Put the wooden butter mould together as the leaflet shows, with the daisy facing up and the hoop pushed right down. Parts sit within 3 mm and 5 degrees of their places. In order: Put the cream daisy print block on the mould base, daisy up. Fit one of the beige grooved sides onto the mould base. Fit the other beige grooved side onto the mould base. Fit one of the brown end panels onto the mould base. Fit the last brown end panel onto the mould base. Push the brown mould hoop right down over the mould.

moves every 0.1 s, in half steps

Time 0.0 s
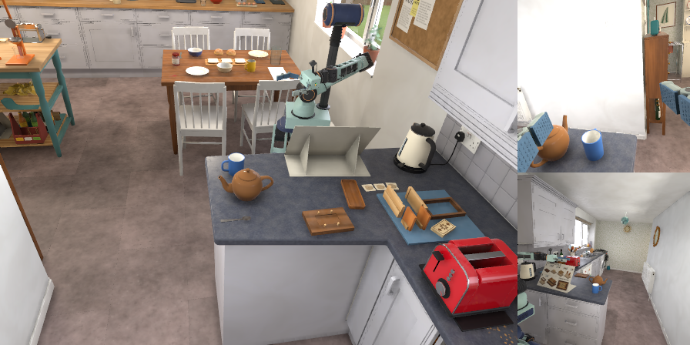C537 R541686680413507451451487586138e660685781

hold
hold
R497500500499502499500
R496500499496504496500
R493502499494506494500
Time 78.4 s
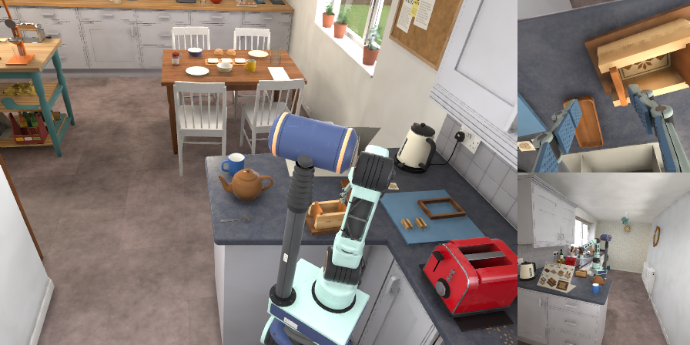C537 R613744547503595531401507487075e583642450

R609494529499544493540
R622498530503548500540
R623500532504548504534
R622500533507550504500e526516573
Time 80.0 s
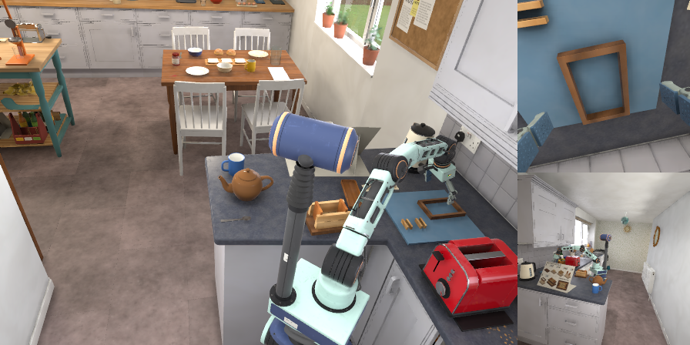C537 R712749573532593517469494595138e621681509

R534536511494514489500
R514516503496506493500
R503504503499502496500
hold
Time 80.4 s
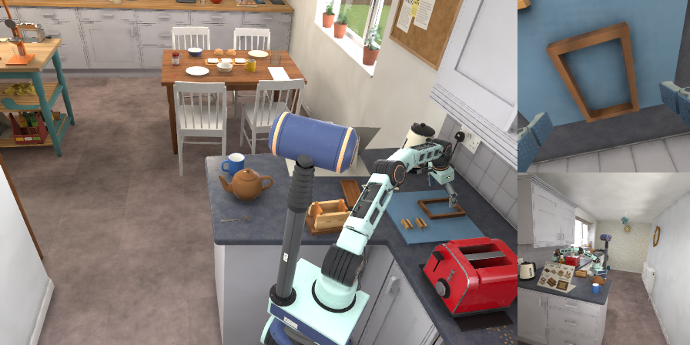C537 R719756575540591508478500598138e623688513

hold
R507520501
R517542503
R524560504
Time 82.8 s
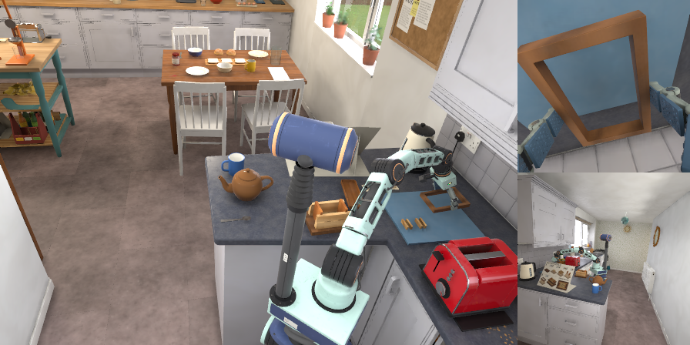C537 R724758574546587515477495597113e621685513

hold
hold
hold
hold
hold
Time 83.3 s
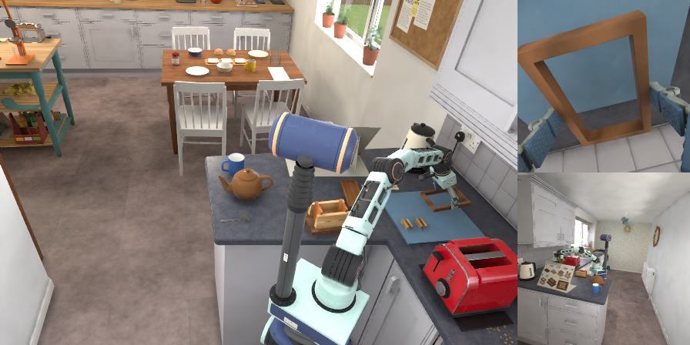C537 R724757574547587515477495597113e621685513

Re508492489
hold
R484496496503500503500e503478483
R462496493503498508500e487464479
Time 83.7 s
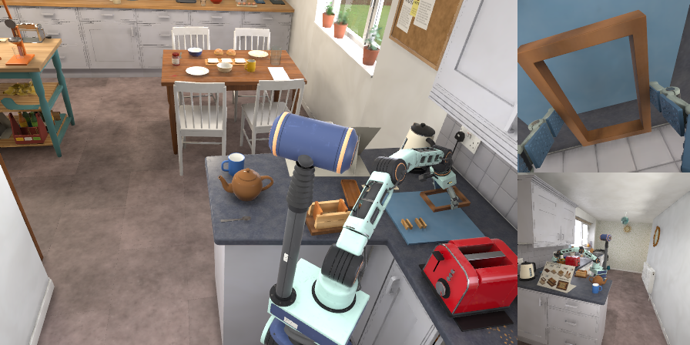C537 R723757574546587516477495597113e622682510

R432490486506496514500
R402488482507496518500
R385484477509498520500
R377482477507496521500
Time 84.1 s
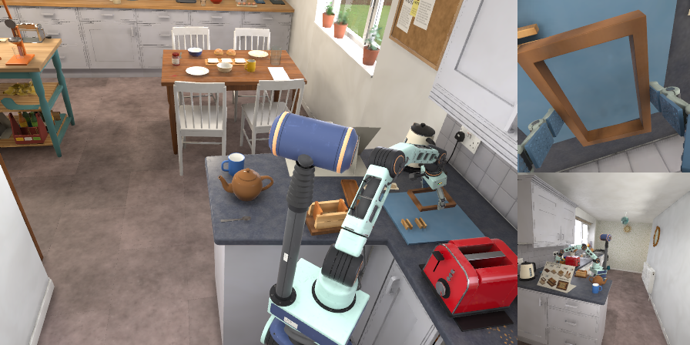C537 R704755570536591522476486596113e613668502

R373484475506496520500
R371484477504498518500
R371484477503498517500
R373484475502498516500
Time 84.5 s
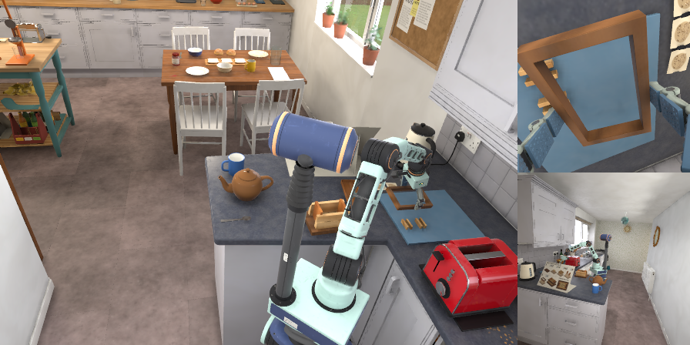C537 R676752565524593527475479595113e600655490

R374484474502498513500
R375482475500498508500
R375484475499498510500
R374484474499498510500
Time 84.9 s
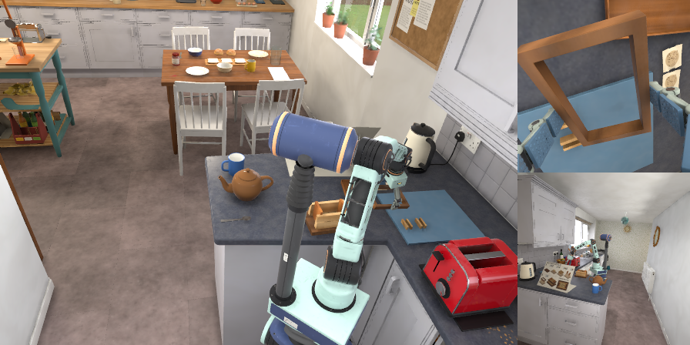C537 R652748560518594529475476594113e589646475

R375484475497500506500
R375482475493500499500
R375484475489502492500
R375484475486504486500
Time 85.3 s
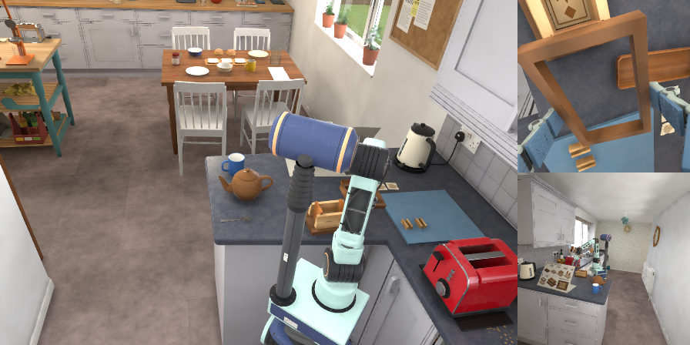C537 R621745554518595525476479595113e583642460

R381482475481504479500
R390484478479504476500
R409494484483504477500
R431510488489504483500
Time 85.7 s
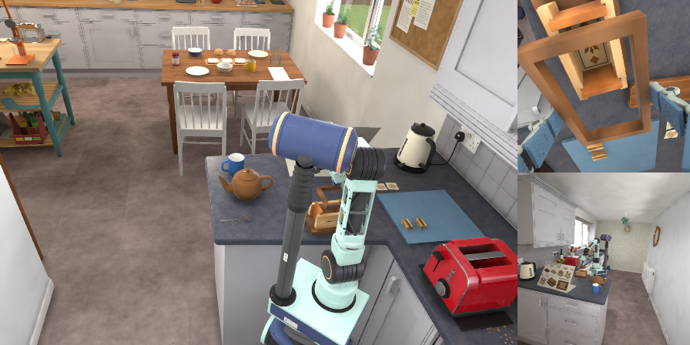C537 R599742549532594514476494597112e579642459

R460524492491502492500
R483534497
R494528500
R499512499500500500500
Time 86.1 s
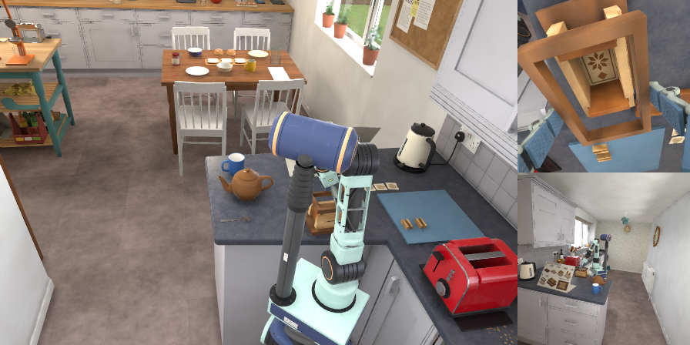C537 R592748547538592508477500597113e576643464

hold
hold
hold
hold
R497506500
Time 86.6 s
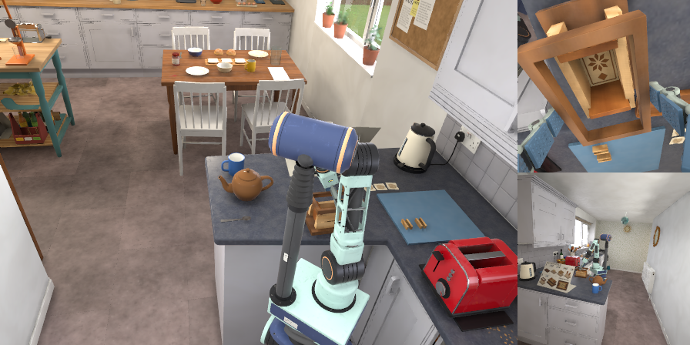C537 R592749547538592509477500597113e576643464

R494514500
R496520501501500499500
R500520500
R500512500
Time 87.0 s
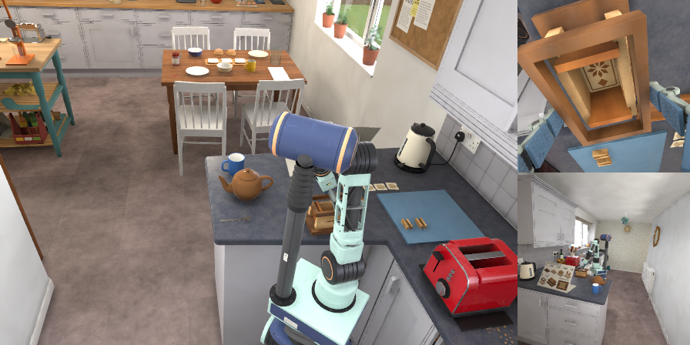C537 R591753547539592509477500597113e576644466

hold
hold
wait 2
R500506497
R499512496
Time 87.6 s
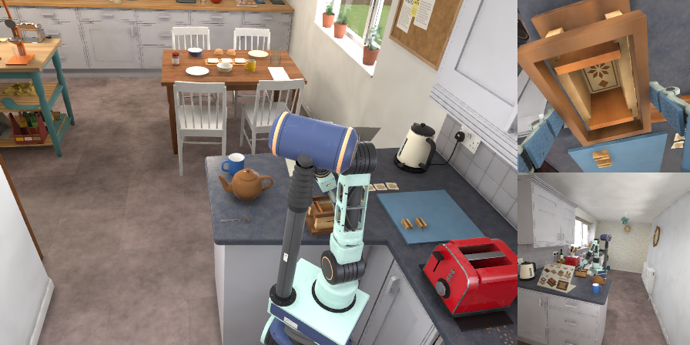C537 R591754547539592509477500597113e576644467

R499514499
R499510501
R500506500
hold
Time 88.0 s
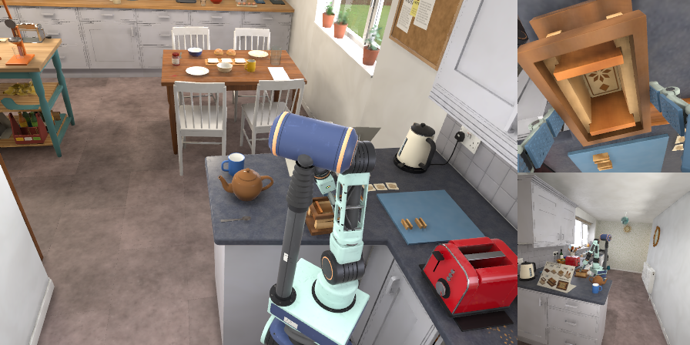C537 R591756547539592509477500597113e575644468

hold
hold
R500512500
R500526500
R500528500
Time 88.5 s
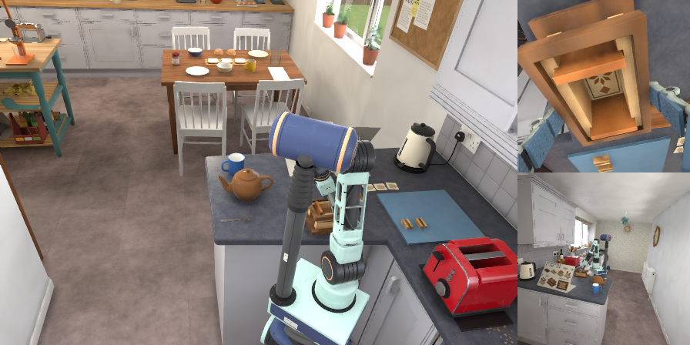C537 R591758547539592509477500597113e575644469

R500522500
R500518500
R500516500
hold
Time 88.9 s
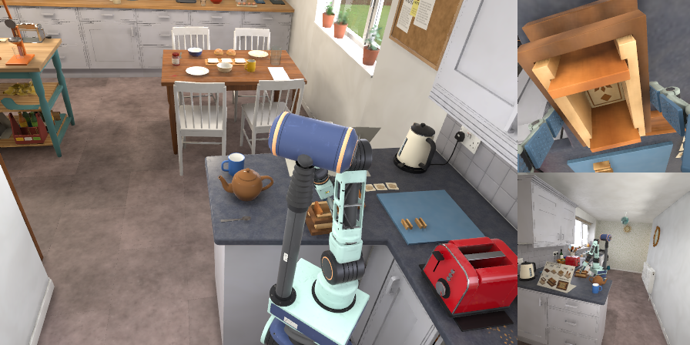C537 R591762547539592509477500597113e574645472

hold
R499506499
R500504500500500500521
hold
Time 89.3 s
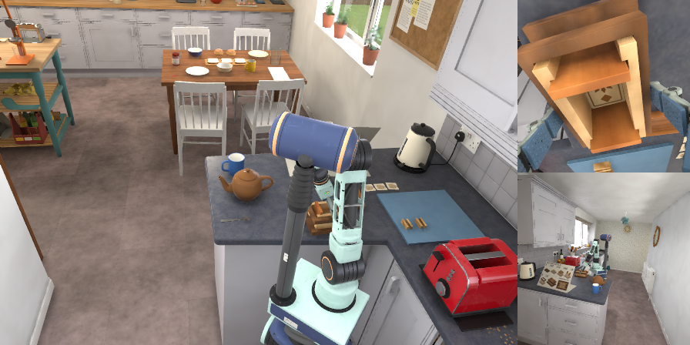C537 R591763547539592509477500597120e574645472

R500500500
hold
hold
Re516500501
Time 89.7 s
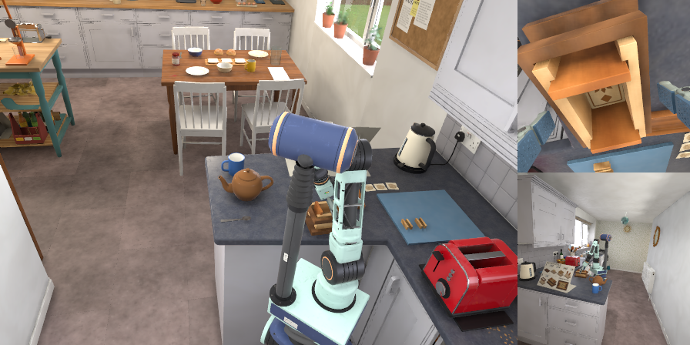C537 R591762547539592509477500597134e574645472

hold
Re520502503
Re524502504
hold
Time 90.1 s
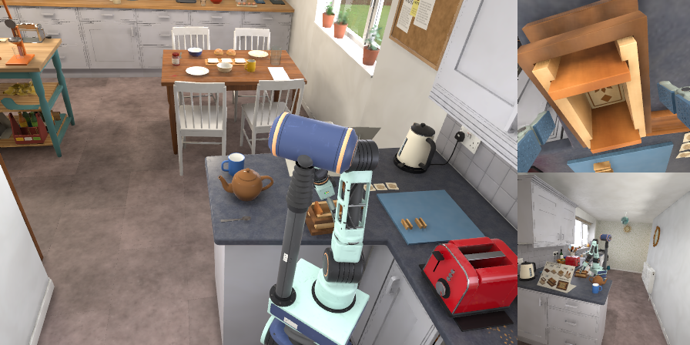C537 R591762547539592509477500597134e579645472

Re518500504
Re525500505
Re525502505
Re523502505
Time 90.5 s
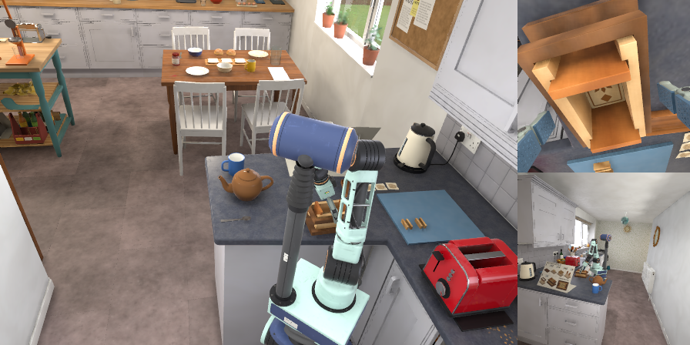C537 R591762547539592509477500597134e583646473

Re523504505
Re525504505
Re527504507
Re530504507
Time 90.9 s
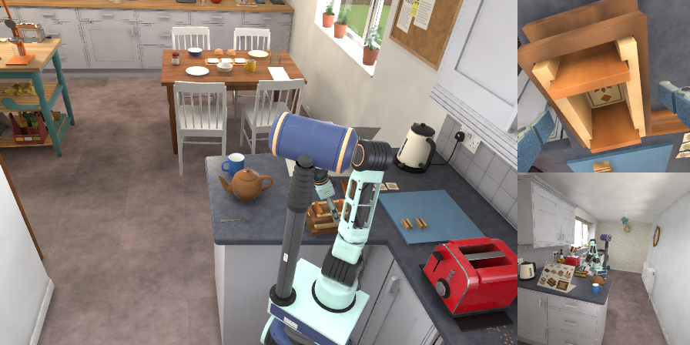C537 R591762547539592509477500597134e588646474

Re534506508
Re535508510
Re540510511
Re544514512
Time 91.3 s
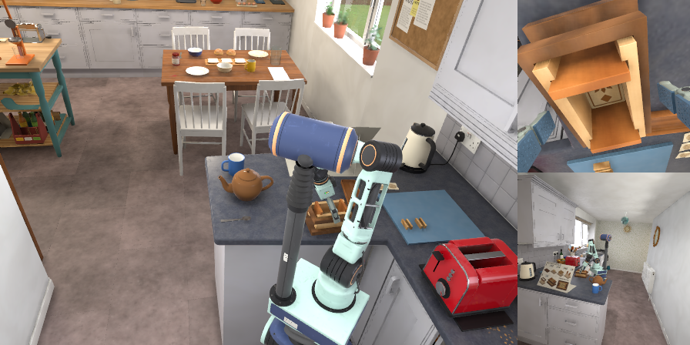C537 R591762547539592509477500597134e596648476

Re548518514
Re554522517
R500500500e555524518
R493486499e533512507
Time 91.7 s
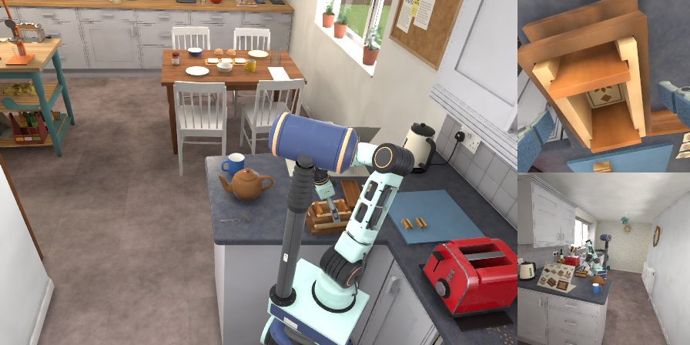C537 R591762547539592509477500597134e607652480

R486470497
R477450495
R474434492e476480465
R477424483e476476451
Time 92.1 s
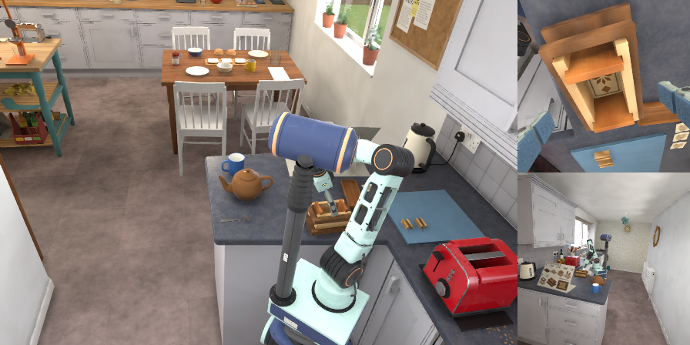C537 R586750545539592509477500597134e605650475

R481420473e471474438
R488426463e478478434
R497434460e502490443
R501450467e522500466
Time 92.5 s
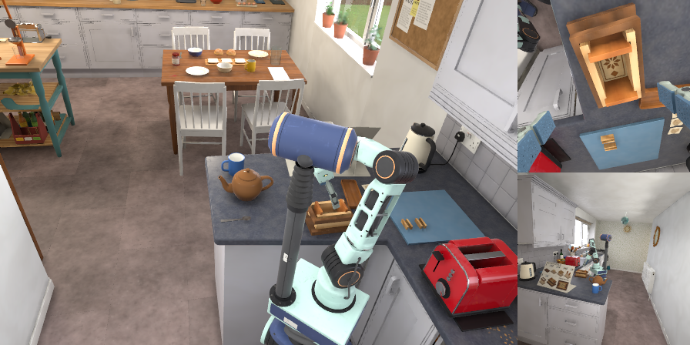C537 R584734538539592510477499597134e602646461

R503466477e523504483
R500484489e510502493
Re501500499
hold
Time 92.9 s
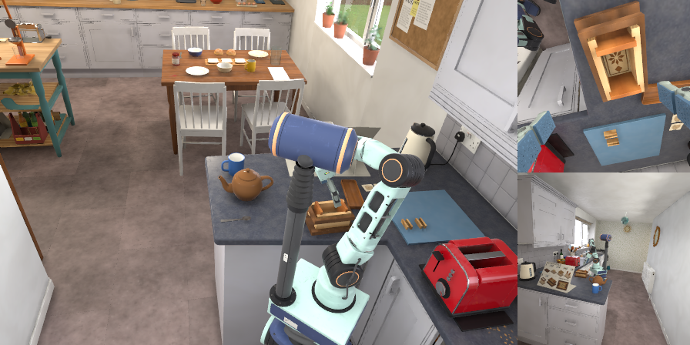C537 R584731536539592509477500597134e606646459

hold
hold
hold
R500500500
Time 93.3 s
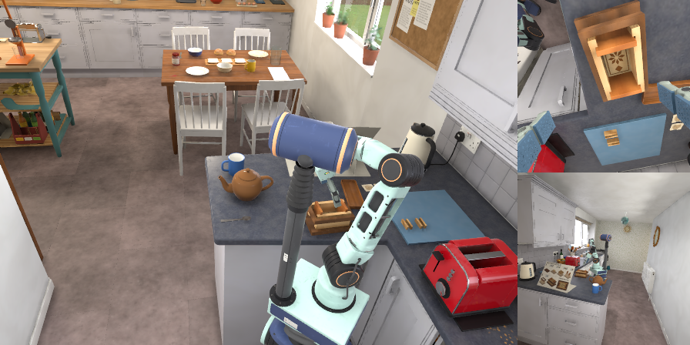C537 R584731536539592509477500597134e605646459

hold
hold
hold
